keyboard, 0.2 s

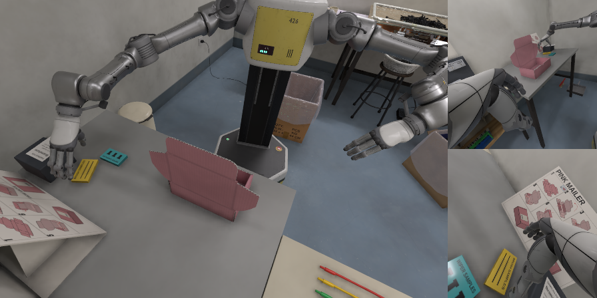R -439 595 471, -16 99 -3, 1 -3 -100, 104, tips 8 -19 128, 25 119 131, 7 119 132, -11 120 128. L 465 523 509, -37 91 20, 81 21 54, 54, tips 13 -16 134, 25 -86 136, 6 -86 135, -11 -86 131. Base. Camera 1484, 5 74 67, 100 -6 0

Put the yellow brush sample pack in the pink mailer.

R> thumb 0 1 1
